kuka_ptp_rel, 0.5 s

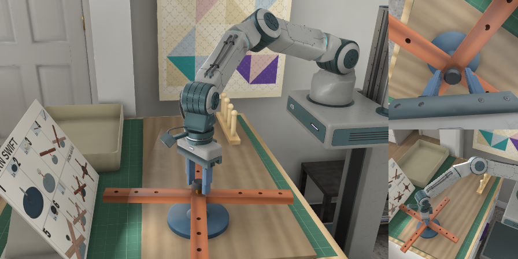R joints -20 69 41 55 -41 68 -157, 603 414 919, 0 0 -100, 54 -84 -1, 47. Torso joints 586. Base. Camera 734 1203 1418, -14 -91 -40, -99 14 1

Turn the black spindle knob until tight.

PTP_REL {A1 -2.84, A2 -2.30, A3 -7.97, A4 0.51, A5 7.94, A6 -2.64, A7 52.27}
GRIP(0.0)
SET_base({forward 0.0, left 0.0, turn_left 0.04})
